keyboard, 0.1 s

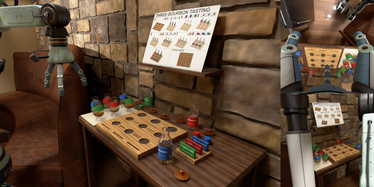R -290 186 716, 0 100 0, -22 0 97, 142, tips 0 -82 147, 71 41 147, -71 41 147. Base. Camera 486, 0 29 96, 100 1 0

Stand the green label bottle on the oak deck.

B 8 -8 0.8
